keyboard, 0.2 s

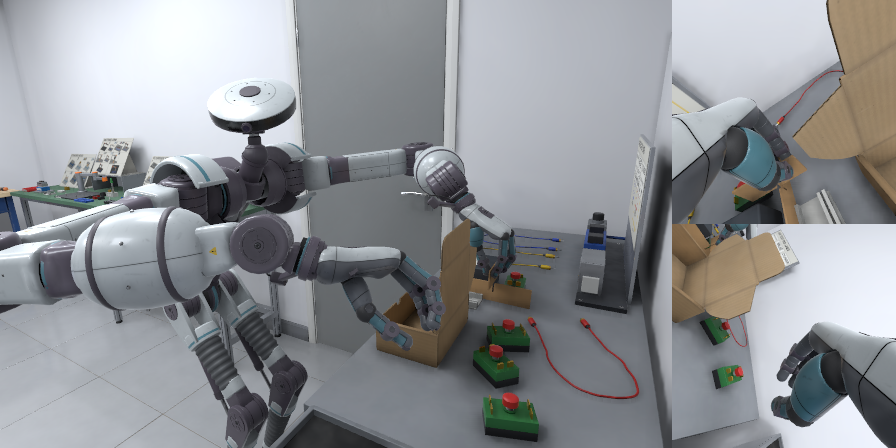R 100 306 534, 54 73 -41, 83 -37 42, 24, tips 22 36 153, 30 80 154, 6 81 155. L 374 398 963, 5 100 -4, -83 6 56, 0, tips 21 -50 153, 29 -68 154, 6 -68 154. Base. Camera 1403, -1 26 97, 100 5 0

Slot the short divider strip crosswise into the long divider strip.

L> f9
